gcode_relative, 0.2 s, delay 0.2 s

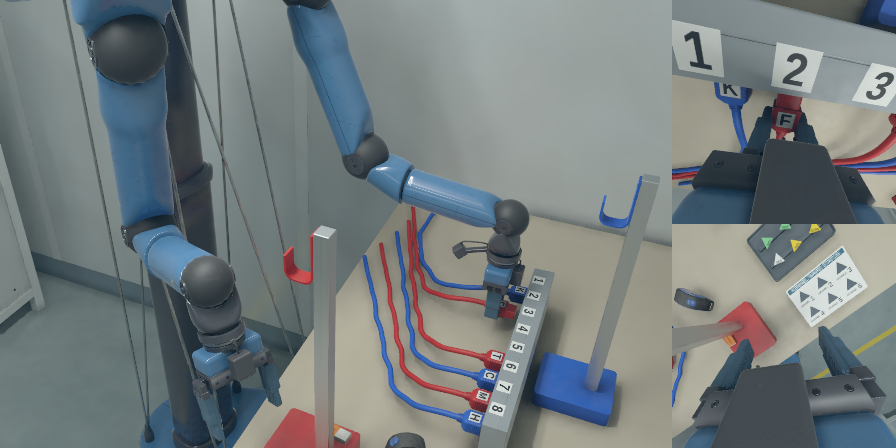R 385 -341 191, 33 -9 -94, -26 -97 0, 94. L 529 273 55, 0 0 -100, 21 -98 0, 33. Base. Camera 931 -881 1051, -48 68 -56, 81 58 1

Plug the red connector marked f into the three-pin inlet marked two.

T2 G91 G1 X0.0 Y0.0 Z0.0 A0.0 B0.0 C0.0 S0.1
